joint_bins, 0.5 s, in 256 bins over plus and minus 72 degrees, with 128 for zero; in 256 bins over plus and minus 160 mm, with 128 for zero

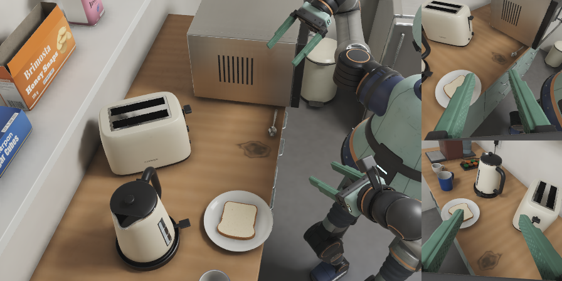R joints 95 131 -20 142 -48 75 19, 230 -324 396, 86 8 -50, 13 -99 6, 80. L joints 79 38 -45 107 -61 74 -13, 375 9 345, -9 -86 -50, -99 2 15, 48. Torso joints 383. Camera 825 357 1084, -31 -58 -75, -85 53 -6

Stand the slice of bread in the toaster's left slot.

128 128 128 128 128 128 128 255 121 126 106 140 80 103 157 102 128
